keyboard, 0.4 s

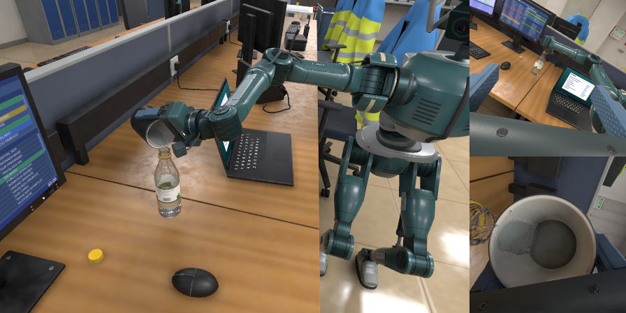R -179 355 600, -87 31 38, -43 -86 -29, 77. L 688 152 501, -100 7 -2, -4 -24 97, 110. Camera 608, 4 58 81, 100 -7 0

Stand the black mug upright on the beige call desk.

R> d1 r3 s1 i2 j2 x10
